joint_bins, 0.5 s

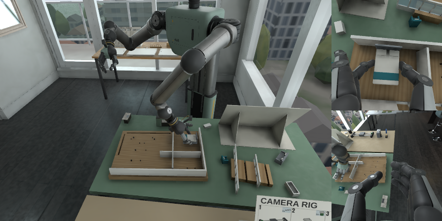R joints 8 54 17 129 -74 -4 168, 521 -249 418, 61 60 -52, 70 -71 0, 19, tips 0 -19 145, 23 18 147, 0 18 147, -23 17 147. L joints 87 8 -142 86 -70 18 25, 385 246 77, -39 45 -81, 76 65 0, 50, tips 0 35 145, 23 -94 136, 0 -33 146, -23 -102 129. Torso joints 930. Base. Camera 1057 698 868, -59 -55 -59, -67 74 -3

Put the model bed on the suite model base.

128 128 128 128 128 128 128 38 128 128 128 128 128 128 128 128 128 128 128 128 120 128 131 119 126 124 124 71 128 128 128 128 128 128 128 128 128 128 128 128 128 128 128 128
